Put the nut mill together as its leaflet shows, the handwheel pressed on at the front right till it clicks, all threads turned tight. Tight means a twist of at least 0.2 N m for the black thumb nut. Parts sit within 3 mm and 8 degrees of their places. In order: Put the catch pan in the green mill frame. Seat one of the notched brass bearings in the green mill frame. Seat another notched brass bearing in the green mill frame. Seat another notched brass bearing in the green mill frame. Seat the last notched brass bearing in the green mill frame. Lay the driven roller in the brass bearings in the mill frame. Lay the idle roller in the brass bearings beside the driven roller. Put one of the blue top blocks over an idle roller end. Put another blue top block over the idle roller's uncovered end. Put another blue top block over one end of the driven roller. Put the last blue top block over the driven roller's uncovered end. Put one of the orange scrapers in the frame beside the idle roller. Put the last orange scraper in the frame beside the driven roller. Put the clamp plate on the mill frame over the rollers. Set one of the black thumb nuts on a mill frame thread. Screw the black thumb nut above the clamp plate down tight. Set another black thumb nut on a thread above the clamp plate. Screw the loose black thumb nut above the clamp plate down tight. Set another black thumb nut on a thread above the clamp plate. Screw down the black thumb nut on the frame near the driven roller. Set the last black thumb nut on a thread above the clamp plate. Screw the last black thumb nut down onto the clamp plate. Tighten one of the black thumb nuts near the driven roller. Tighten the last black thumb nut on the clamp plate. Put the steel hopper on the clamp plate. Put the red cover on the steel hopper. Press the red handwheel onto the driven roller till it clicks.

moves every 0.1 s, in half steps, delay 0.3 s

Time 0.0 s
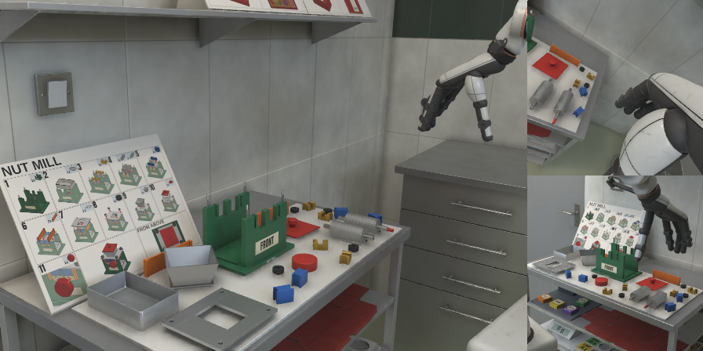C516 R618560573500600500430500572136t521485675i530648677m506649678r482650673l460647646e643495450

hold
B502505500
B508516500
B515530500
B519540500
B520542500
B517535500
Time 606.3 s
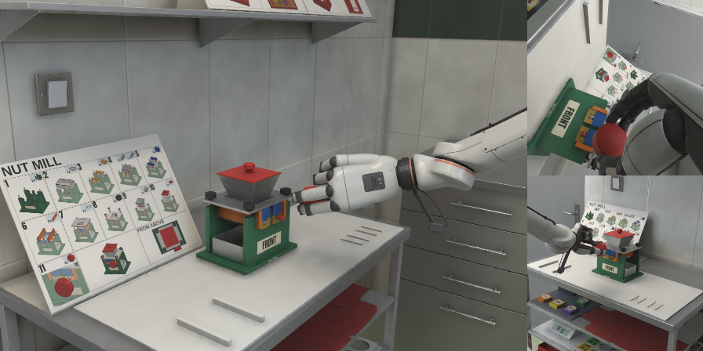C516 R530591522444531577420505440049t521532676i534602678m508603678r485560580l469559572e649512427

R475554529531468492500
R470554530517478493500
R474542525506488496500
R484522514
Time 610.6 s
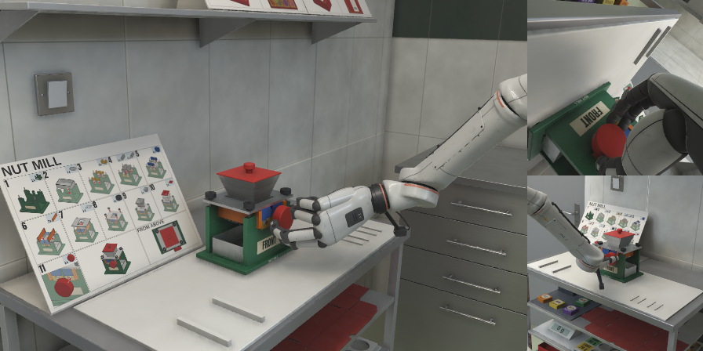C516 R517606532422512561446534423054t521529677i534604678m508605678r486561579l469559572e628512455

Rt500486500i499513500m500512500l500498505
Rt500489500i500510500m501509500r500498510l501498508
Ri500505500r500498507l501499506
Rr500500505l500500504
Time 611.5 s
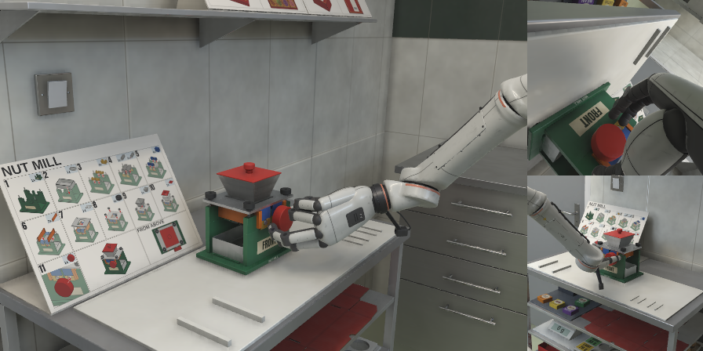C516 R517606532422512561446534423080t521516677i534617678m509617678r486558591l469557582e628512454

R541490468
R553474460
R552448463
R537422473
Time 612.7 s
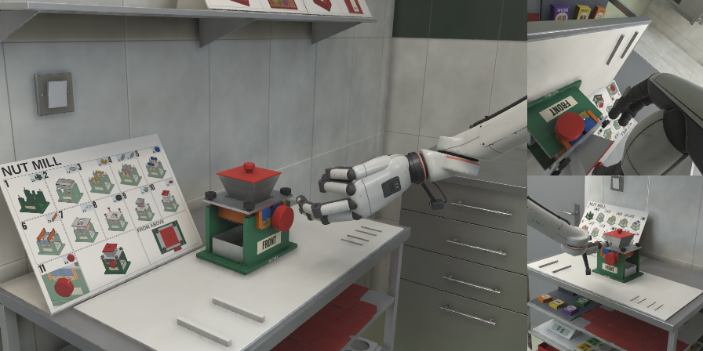C516 R531586521422513561446534423080t521516677i534617678m509617678r486557593l470556584e644511430

hold
hold
hold
hold
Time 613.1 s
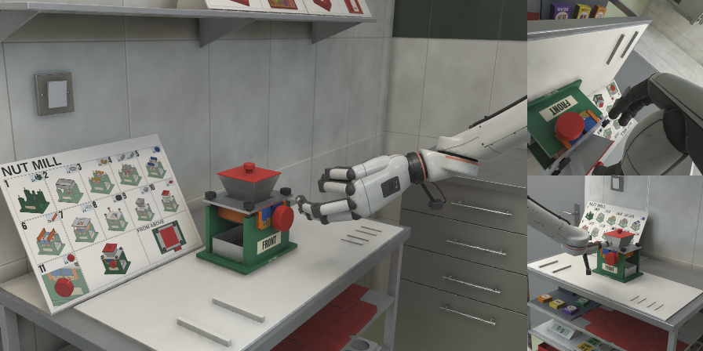C516 R531586521422512561446534423080t521516677i534617678m509617678r486557593l470556584e644511430

hold
hold
hold
hold
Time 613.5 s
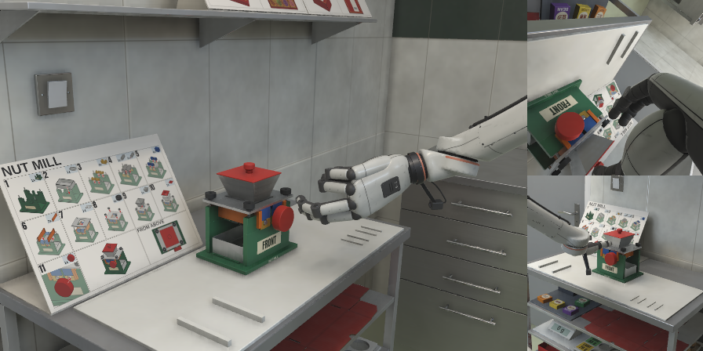C516 R531586521422512561446534423080t521516677i534617678m509617678r486557593l470556584e644511430

done
